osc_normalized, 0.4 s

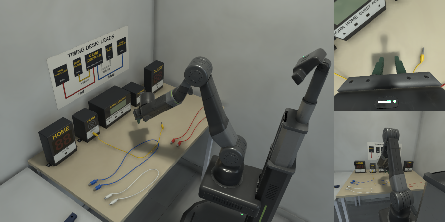R 600 -104 89, 30 -30 -91, -70 -72 0, 30. Base. Camera 11 1055 1131, 28 -75 -60, -92 -38 4

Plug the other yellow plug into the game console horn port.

[-0.410, -0.379, -0.067, 0.008, -0.008, -0.329, 0.45, 0.000, 0.000, 0.000]
